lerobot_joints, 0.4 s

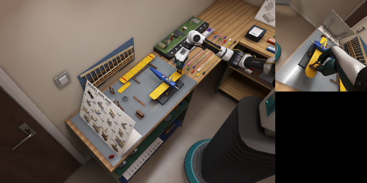R joints 28 43 85 77 -93 -56, 490 -389 1016, 3 7 -100, 49 87 7, 12, tips 15 33 125, 24 60 125, 7 59 126, -10 43 56, -22 42 51. Torso joints 449. Base. Camera 510 576 2071, 17 -54 -82, -97 -25 -4
{"j1.pos": 27.6, "j2.pos": 42.5, "j3.pos": 84.5, "j4.pos": 77.3, "j5.pos": -92.8, "j6.pos": -56.0, "grip.pos": 12, "thumb_x.pos": 15.4, "thumb_y.pos": 32.9, "thumb_z.pos": 124.5, "index_x.pos": 23.7, "index_y.pos": 59.8, "index_z.pos": 125.4, "middle_x.pos": 6.5, "middle_y.pos": 59.0, "middle_z.pos": 125.7, "ring_x.pos": -10.1, "ring_y.pos": 43.3, "ring_z.pos": 55.5, "little_x.pos": -22.0, "little_y.pos": 42.1, "little_z.pos": 50.6, "t1.pos": 449.5, "forward.pos": 0.0, "left.pos": 0.0, "turn_left.pos": 0.0}

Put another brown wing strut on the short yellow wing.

{"j1.pos": 27.7, "j2.pos": 42.7, "j3.pos": 84.8, "j4.pos": 77.5, "j5.pos": -93.0, "j6.pos": -55.7, "grip.pos": 13, "thumb_x.pos": 15.3, "thumb_y.pos": 33.1, "thumb_z.pos": 124.4, "index_x.pos": 23.7, "index_y.pos": 60.5, "index_z.pos": 125.5, "middle_x.pos": 6.4, "middle_y.pos": 60.6, "middle_z.pos": 125.5, "ring_x.pos": -10.0, "ring_y.pos": 40.8, "ring_z.pos": 63.2, "little_x.pos": -21.0, "little_y.pos": 39.6, "little_z.pos": 57.2, "t1.pos": 449.5, "forward.pos": 0.0, "left.pos": -0.1, "turn_left.pos": 0.0}
